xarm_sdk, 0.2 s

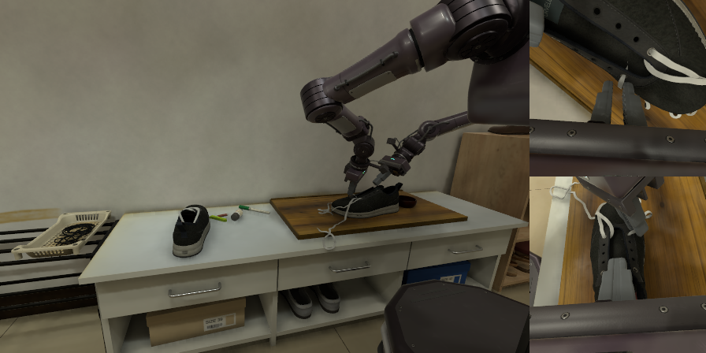R 490 26 545, -2 74 -67, 100 3 0, 0. L 520 116 503, 38 -11 -92, -55 77 -32, 12. Base. Camera -331 704 808, 94 -25 -25, -25 -97 2
right.set_servo_cartesian([489.9, 26.0, 545.0, -179.7, -47.7, 91.4])
right.set_gripper_position(0)
left.set_servo_cartesian([520.0, 115.6, 502.9, -161.0, 13.3, -140.0])
left.set_gripper_position(89)
base.move(0.0, 0.0, 0.0)

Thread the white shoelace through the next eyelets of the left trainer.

right.set_servo_cartesian([489.5, 26.9, 545.6, -180.1, -49.8, 91.8])
right.set_gripper_position(309)
left.set_servo_cartesian([513.1, 116.7, 513.1, -160.8, 12.8, -140.5])
left.set_gripper_position(91)
base.move(-0.1, 0.1, 0.0)
